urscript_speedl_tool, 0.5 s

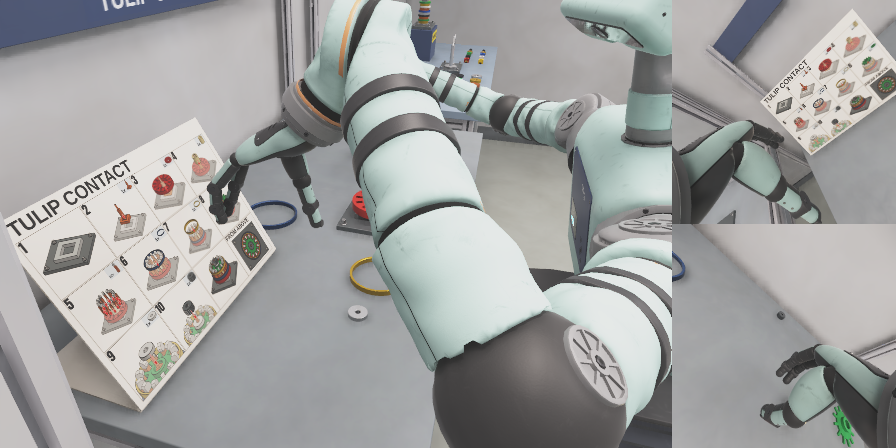R 70 459 1241, 4 100 -5, -88 6 47, 38, tips 13 14 104, 20 64 105, 5 64 105. L -68 257 449, -1 100 0, 99 1 -17, 81, tips 13 10 103, 18 -89 104, 3 -89 105. Base. Camera 563, 0 51 86, 100 -1 0

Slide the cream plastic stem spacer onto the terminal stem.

speedl(in_tool([-0.173, 0.087, 0.066, -0.09, -0.01, 0.13]), a=5) # right
rq_move(133) # right
set_thumb([0.000, 0.000, 0.000]) # right
set_index([0.000, 0.000, 0.000]) # right
set_middle([0.000, 0.000, 0.000]) # right
speedl(in_tool([0.001, 0.000, 0.000, 0.00, 0.00, 0.00]), a=5) # left
rq_move(0) # left
set_thumb([0.000, 0.000, 0.000]) # left
set_index([0.000, 0.000, 0.000]) # left
set_middle([0.000, 0.000, 0.000]) # left
set_base([0.000, 0.000, 0.000])
